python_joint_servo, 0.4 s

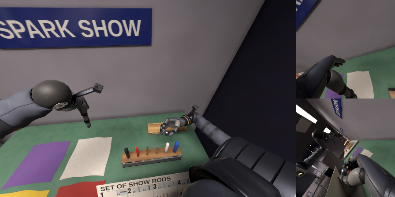R joints -17 45 10 95 139 -89 -6, 310 -276 1083, -54 84 4, 84 53 3, 22, tips 18 35 125, 23 73 127, 3 71 127, -13 79 122, -28 81 109. L joints 89 28 -76 113 57 -97 79, 517 47 1204, 0 0 -100, -100 0 0, 96, tips 15 12 123, 21 -106 124, 4 -106 125, -13 -107 122, -28 -104 102. Torso joints 830. Base. Head -30 40. Camera 123 -43 1551, 66 -39 -64, -50 -86 0
right.servo_j([-0.302, 0.789, 0.182, 1.666, 2.428, -1.555, -0.103])
right.gripper.move(0.022)
right.move_thumb(0.018, 0.035, 0.125)
right.move_index(0.023, 0.073, 0.127)
right.move_middle(0.003, 0.071, 0.127)
right.move_ring(-0.013, 0.079, 0.122)
right.move_little(-0.028, 0.081, 0.109)
left.servo_j([1.555, 0.488, -1.330, 1.977, 1.001, -1.701, 1.379])
left.gripper.move(0.096)
left.move_thumb(0.015, 0.012, 0.123)
left.move_index(0.021, -0.106, 0.124)
left.move_middle(0.004, -0.106, 0.125)
left.move_ring(-0.013, -0.107, 0.122)
left.move_little(-0.028, -0.104, 0.102)
torso.move(0.830)
base.move(0.000, 0.000, 0.000)
head.move(-0.529, 0.699)

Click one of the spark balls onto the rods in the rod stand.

right.servo_j([-0.219, 0.818, 0.158, 1.732, 2.280, -1.559, -0.227])
right.gripper.move(0.007)
right.move_thumb(0.018, 0.053, 0.120)
right.move_index(0.022, 0.066, 0.126)
right.move_middle(0.004, 0.060, 0.124)
right.move_little(-0.027, 0.081, 0.109)
left.servo_j([1.555, 0.488, -1.330, 1.978, 1.001, -1.702, 1.380])
